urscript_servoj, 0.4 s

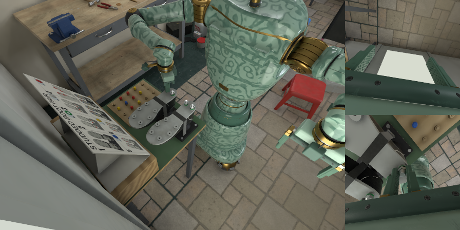R joints 92 44 -84 126 122 -114 -33, 399 -157 152, 0 0 -100, -46 -89 0, 17. L joints 151 77 -122 111 153 -129 80, 407 411 307, 0 0 -100, 0 100 0, 110. Torso joints 268. Base. Camera 804 332 830, -38 -43 -82, -73 69 -2
servoj([1.6052, 0.7680, -1.4700, 2.2036, 2.1380, -1.9976, -0.5791]) # right
rq_move(217) # right
servoj([2.6415, 1.3422, -2.1263, 1.9402, 2.6690, -2.2572, 1.3899]) # left
rq_move(0) # left
set_torso([0.268])
set_base([0.000, 0.000, 0.0000])

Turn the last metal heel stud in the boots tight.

servoj([1.7074, 0.7734, -1.5861, 2.2043, 2.1125, -1.8772, 0.2289]) # right
rq_move(255) # right
servoj([2.6394, 1.3434, -2.1263, 1.9398, 2.6665, -2.2552, 1.3874]) # left
set_base([0.000, 0.000, 0.0001])
